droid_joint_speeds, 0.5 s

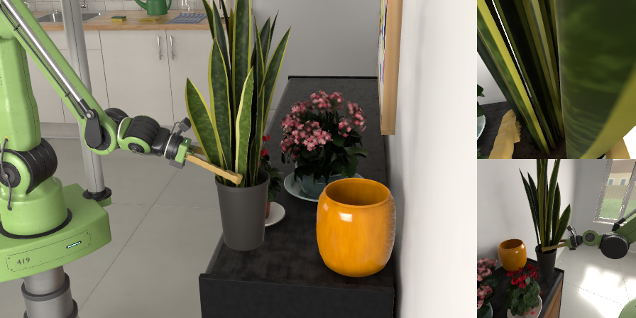R joints -37 1 145 30 24 -33, 504 405 263, 61 71 -36, 76 -65 1, 89. Torso joints 190. Camera 1666 -348 871, -77 50 -39, 56 83 -4

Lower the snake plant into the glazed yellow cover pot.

[0.15, -0.27, -0.58, 0.68, 0.31, -0.76, 0.23, 0.000]
